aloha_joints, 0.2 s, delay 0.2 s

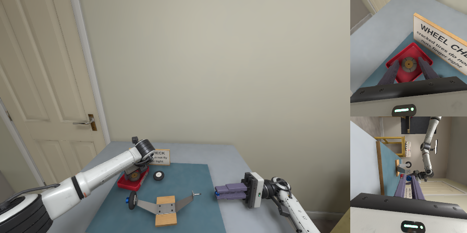R joints 16 27 16 69 -69 106 -168, 448 -252 92, 11 99 0, 15 -2 99, 18. L joints 73 5 -77 60 -143 89 86, 662 99 50, 45 30 -84, 55 -83 0, 69. Torso joints 377. Base. Camera 161 -18 537, 92 -19 -35, -20 -98 0
[1.281, 0.087, -1.346, 1.046, -2.493, 1.557, 1.502, 0.54, 0.283, 0.471, 0.271, 1.206, -1.198, 1.854, -2.928, 0.14, 0.377, 0.000, 0.000, 0.000]

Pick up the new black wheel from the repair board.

[1.327, 0.063, -1.349, 1.144, -2.464, 1.564, 1.412, 0.57, 0.283, 0.472, 0.271, 1.206, -1.198, 1.854, -2.928, 0.08, 0.377, 0.000, 0.000, 0.000]
